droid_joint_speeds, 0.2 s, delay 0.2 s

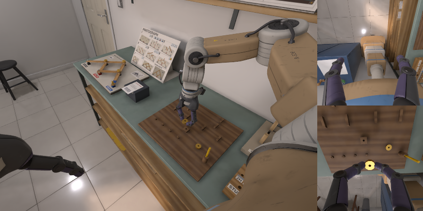R joints 103 62 -116 100 -74 3 -48, 355 -439 139, -1 0 -100, -100 8 1, 19, tips 0 -19 145, 0 17 146. L joints 127 2 -90 105 -81 36 -74, 284 48 350, -1 0 -100, 0 -100 0, 126, tips 0 75 146, 0 -74 147. Torso joints 586. Base. Head -40 42. Camera 81 -57 642, 57 -48 -67, -64 -77 0

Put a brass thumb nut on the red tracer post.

[-0.02, -0.41, -0.12, -0.39, 0.16, 0.18, -1.75, 0.96, 0.000, 0.000, 0.000, 0.000, 0.000, 0.000, -0.02, 0.00, -0.01, 0.02, 0.01, -0.03, 0.02, 0.00, 0.000, 0.000, 0.000, 0.000, 0.000, 0.000, 0.009, 0.000, 0.000, 0.00, 0.00, 0.00]
